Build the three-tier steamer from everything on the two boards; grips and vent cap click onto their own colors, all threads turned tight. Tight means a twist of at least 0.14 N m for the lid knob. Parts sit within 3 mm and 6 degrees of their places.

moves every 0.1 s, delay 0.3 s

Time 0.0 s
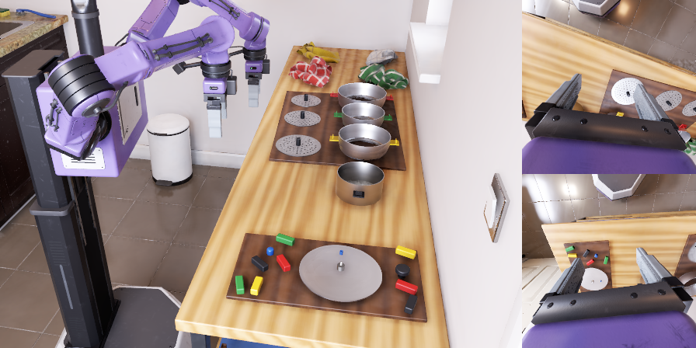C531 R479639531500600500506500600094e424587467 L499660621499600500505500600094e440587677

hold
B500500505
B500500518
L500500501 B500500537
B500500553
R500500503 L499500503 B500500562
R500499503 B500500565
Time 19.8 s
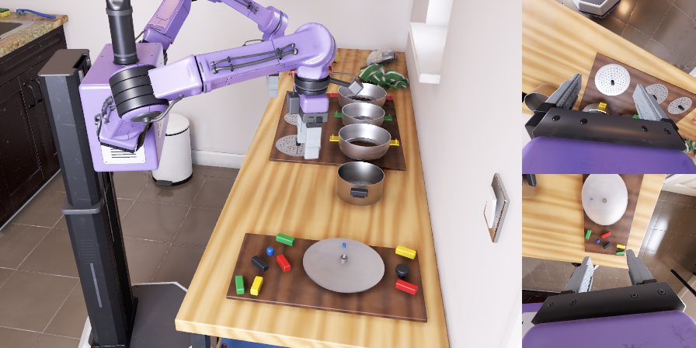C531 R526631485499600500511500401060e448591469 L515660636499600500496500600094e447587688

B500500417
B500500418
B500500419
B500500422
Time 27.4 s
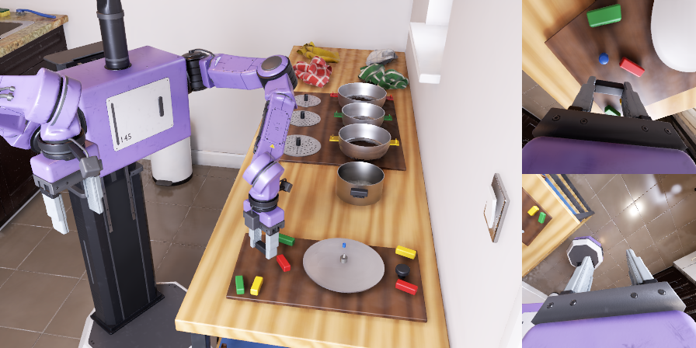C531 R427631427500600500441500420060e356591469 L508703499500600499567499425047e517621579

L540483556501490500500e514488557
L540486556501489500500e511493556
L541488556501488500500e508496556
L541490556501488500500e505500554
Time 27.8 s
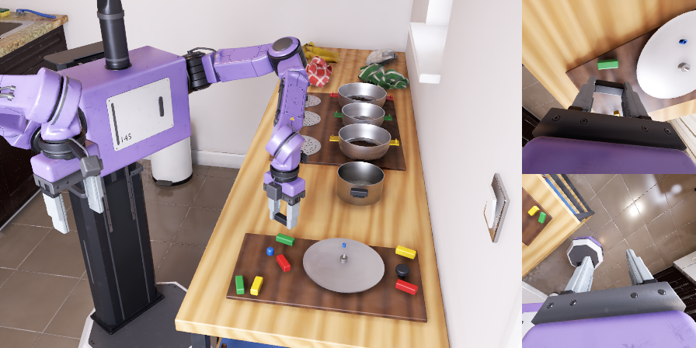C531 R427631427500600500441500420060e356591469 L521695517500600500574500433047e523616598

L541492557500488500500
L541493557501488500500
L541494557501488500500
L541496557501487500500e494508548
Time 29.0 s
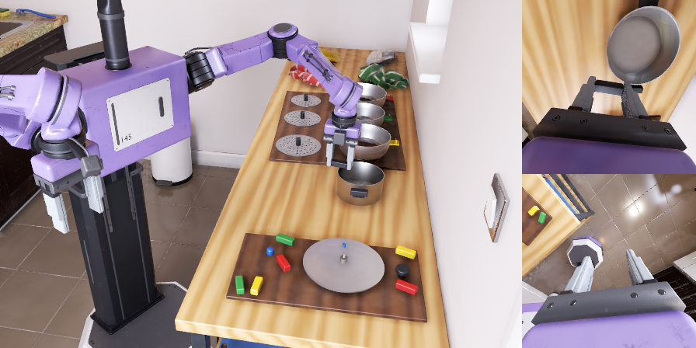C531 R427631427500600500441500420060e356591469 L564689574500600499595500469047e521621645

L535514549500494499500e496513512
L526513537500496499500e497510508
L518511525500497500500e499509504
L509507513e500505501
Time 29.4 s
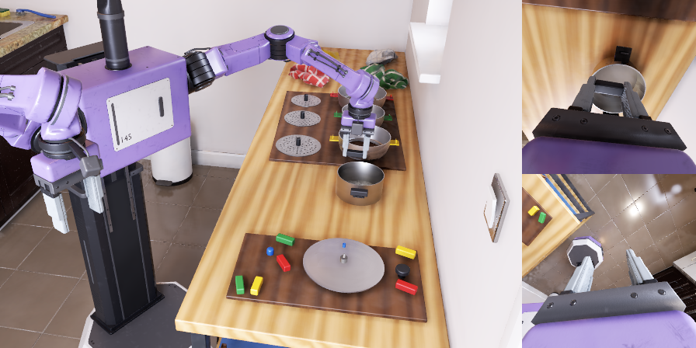C531 R427631427500600500441500420060e356591469 L576692590500600500597500477047e519624650

L504504506e500501500
hold
hold
hold
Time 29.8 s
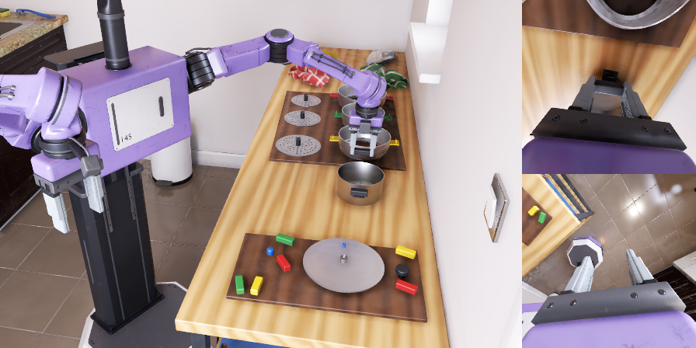C531 R427631427500600500441500420060e356591469 L582695599499600500598500480047e519627652

L500500500
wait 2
L501506501501500499500
L501513501
L501518501
L500518501501500500500
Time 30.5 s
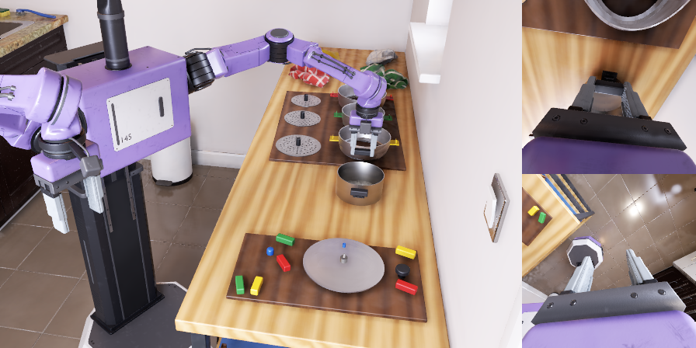C531 R427631427500600500441500420060e356591469 L582695599500600500598500480047e519627652

L500515500
L500511500
hold
hold
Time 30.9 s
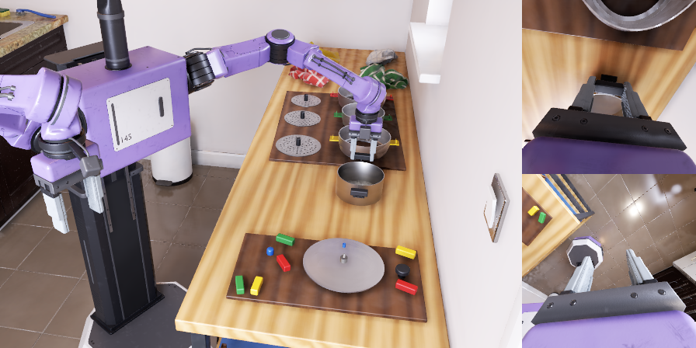C531 R427631427500600500441500420060e356591469 L583701600500600501598500480047e519628651

L500501500
hold
hold
L500505500
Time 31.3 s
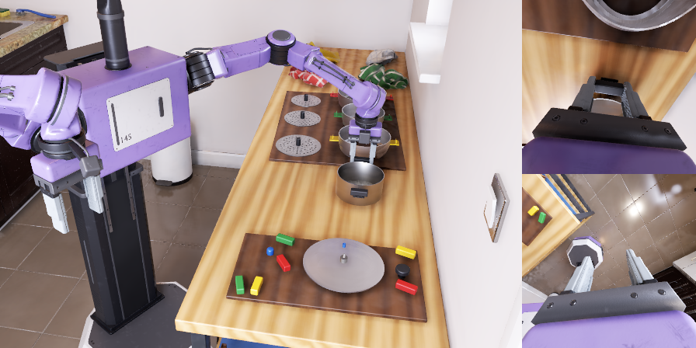C531 R427631427500600500441500420060e356591469 L583703599500600501598500480047e520628651

L500510500
L500513500
L500515501
L500515501
L500514501
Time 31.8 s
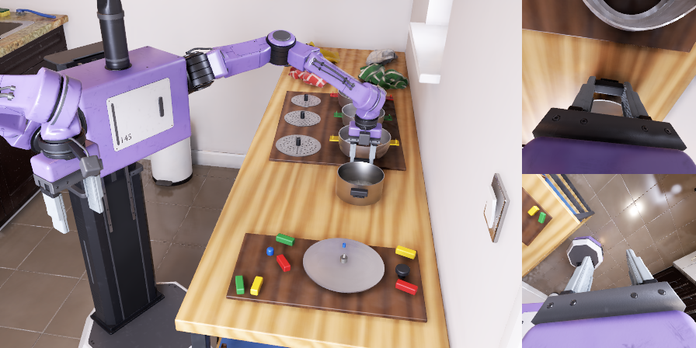C531 R427631427500600500441500420060e356591469 L583704599500600501598500480047e520628650

L500508501
L500502501
L500497501
L500493501
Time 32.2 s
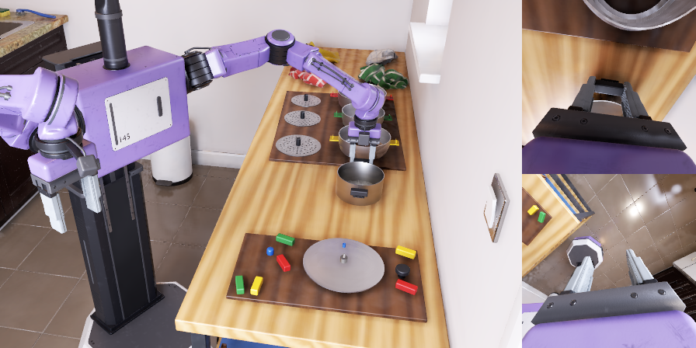C531 R426631427500600500441500420060e356591469 L582705599501600501598499480047e520628650

L500492501
L500492500501499500500
hold
hold
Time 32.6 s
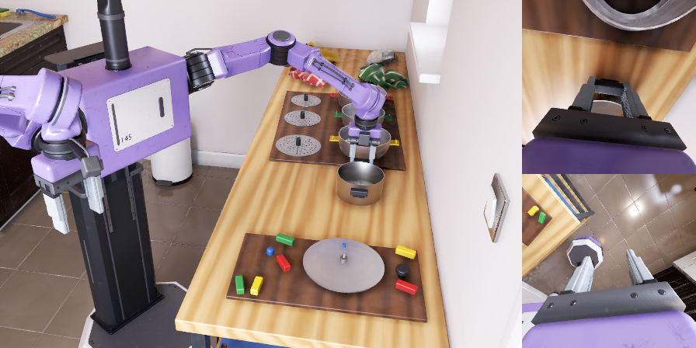C531 R427631427500600500440500420060e356591469 L583704599500600501598500480047e520628651

hold
hold
L499500500
L499502500
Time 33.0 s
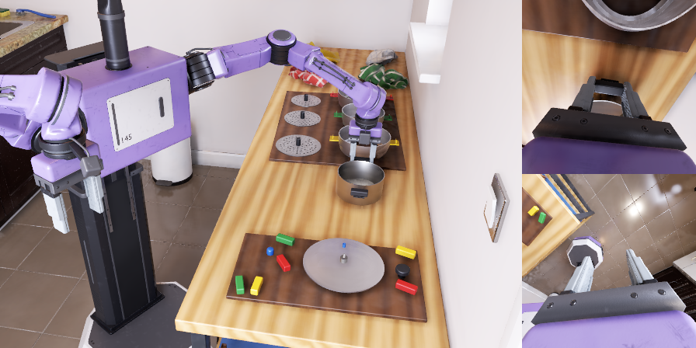C531 R427631427500600500441500420060e356591469 L583703599500600503598500480047e520628650

L499503500
L499502499500500500513
hold
hold
L500501501
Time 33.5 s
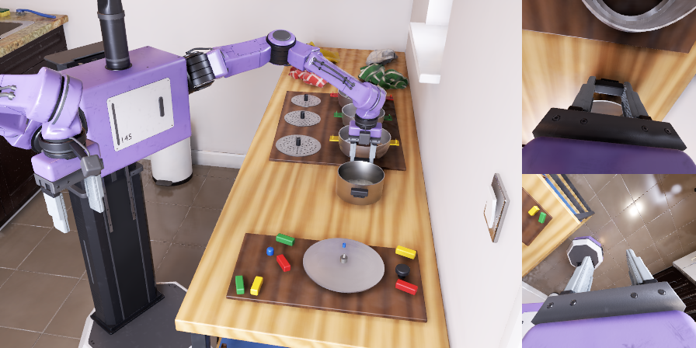C531 R427631427500600500441500420060e356591469 L583704600500600501598500480047e520628651

L500499501
L500493501
L500486500
L500482501
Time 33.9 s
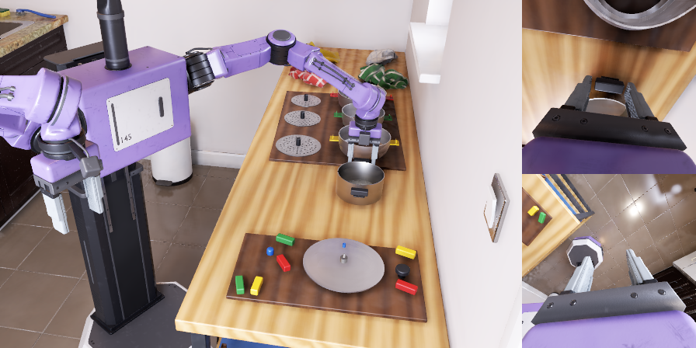C531 R427631427500600500441500420060e356591469 L583704599500600502598500480060e520628650

L501482504500499500500
L504483518500496500500
L508484534500493499471
L511486550499489499500
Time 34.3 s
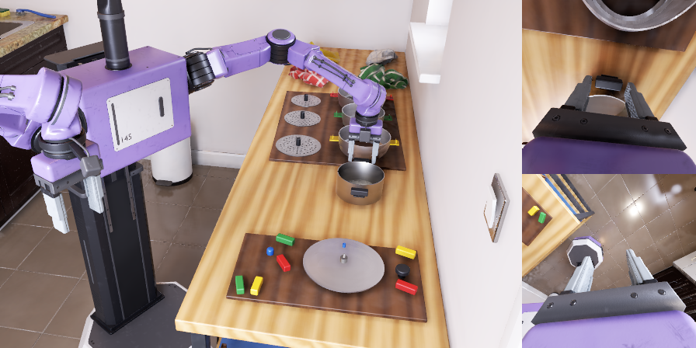C531 R427631427500600500441500420060e356591469 L583701599500600502598500480060e519627651

L512488560499486499500
L511491565499482498500
L510493567500480498500
L508496568500479498500
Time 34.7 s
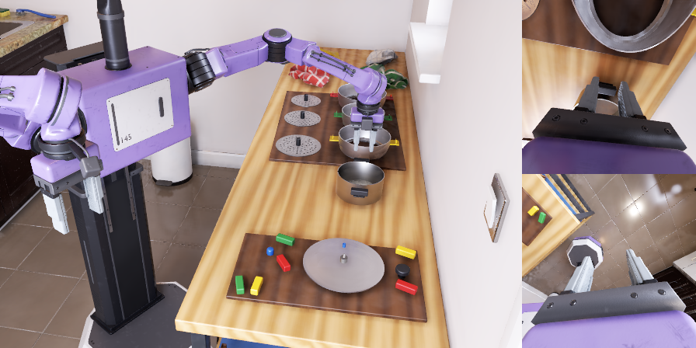C531 R427631427500600500441500420060e356591469 L585695609501600501599499487031e516628656

L506497568501478498500
L504500569501478498500
L501501569501478498500
L497503569501479498500e482514515
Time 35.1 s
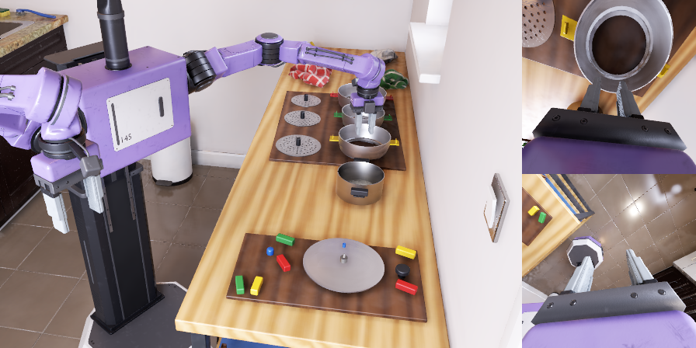C531 R427631427500600500441500420060e356591469 L589692631503600501600497509031e510634665

L492505568501480498500
L487507564501483499500
L483508558501486499500
L482509545501490499500
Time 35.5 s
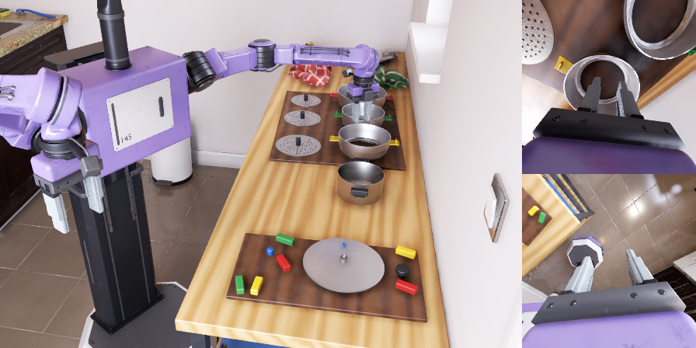C531 R427631427500600500441500420060e356591469 L590692655505600502594495534031e505641670

L484508531501494499500
L490505516
hold
L498500501
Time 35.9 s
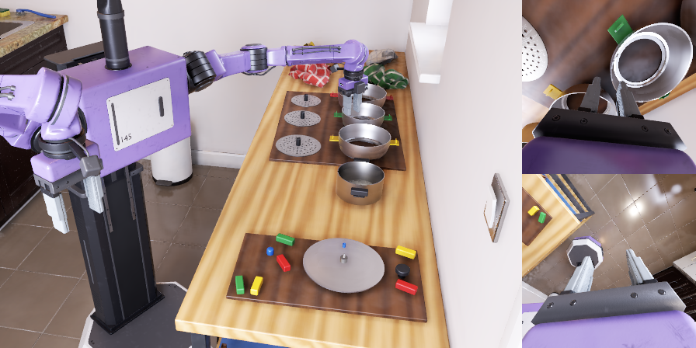C531 R427631427500600500441500420060e356591469 L585695675506600503586493551031e498646675

hold
hold
L500500500
L501504500
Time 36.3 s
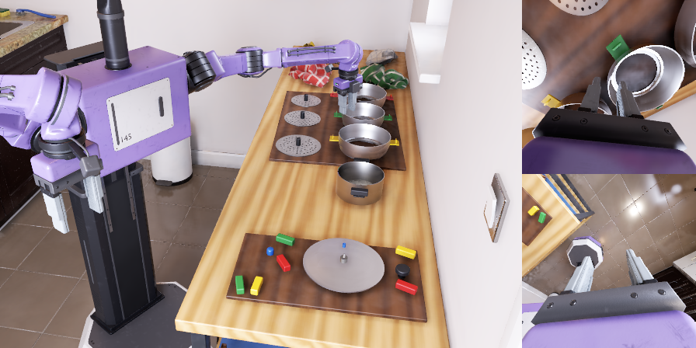C531 R427631427500600500441500420060e356591469 L582696679506600504585492553031e495648676

L502510500499499501500
L503518500
L503523501
L502524501
L501522501
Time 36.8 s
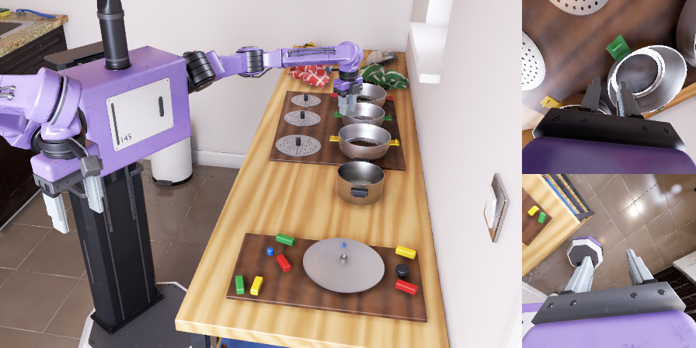C531 R427631427500600500441500420060e356591469 L583698679506600504585493553031e495648676

L501517500
L501513500
L501508500
hold
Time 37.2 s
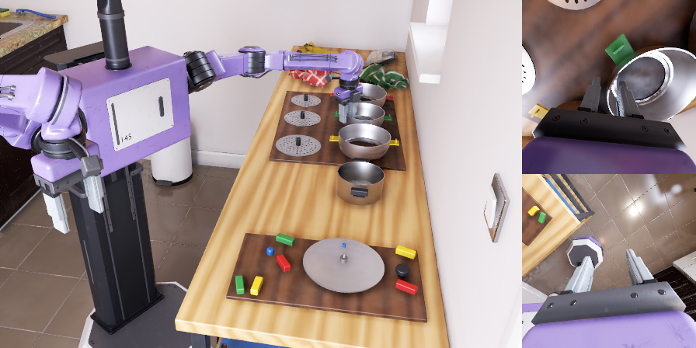C531 R427631427500600500441500420060e356591469 L583706679505600503584494553031e497647675

hold
hold
L499500500500500500469
hold
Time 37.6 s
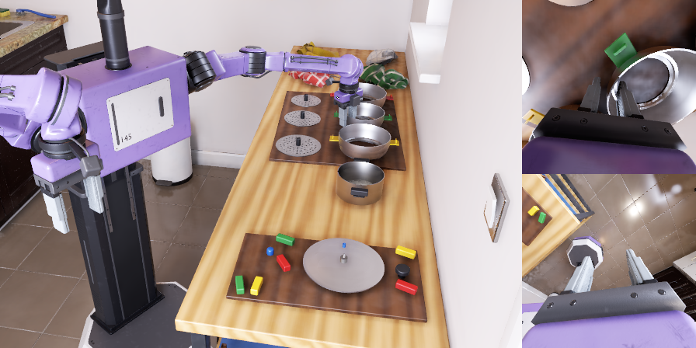C531 R427631427500600500441500420060e356591469 L584709679505600503584494553031e497647675

hold
hold
hold
hold
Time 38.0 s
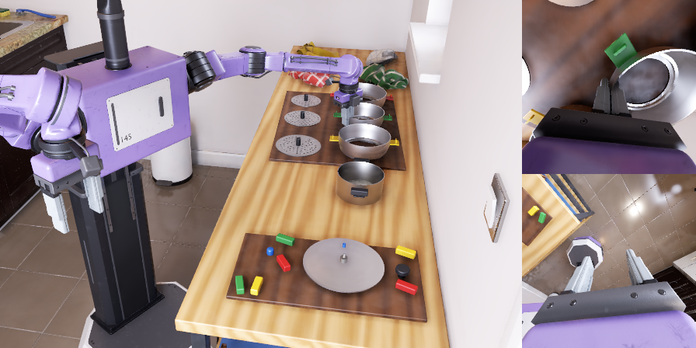C531 R427631427500600500441500420060e356591469 L583709679505600503584494553007e497647675

L500493500
L501484500
L502468498500504499500
L502455495501508499500
L504445486501513499500
L507442476501518499500
